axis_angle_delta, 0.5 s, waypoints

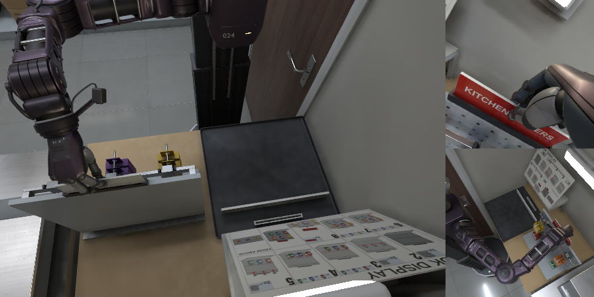R 552 -392 1286, 12 17 -98, 99 -8 11, 0, tips 12 35 104, 20 45 105, 5 45 105, -9 36 47, -18 35 43. Base. Camera 770 -207 1768, -44 13 -89, 20 98 4

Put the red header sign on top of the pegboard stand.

position: 0.0 0.0 0.0; rotation: -0.98 -0.01 -0.19 0.1; gripper: 1.9; thumb: 0.0 -1.3 0.0; index: 0.0 1.1 0.0; middle: 0.0 1.2 0.0; ring: 0.0 -0.1 0.3; little: 0.0 -0.1 0.1
base: 0.0 0.0 0.0
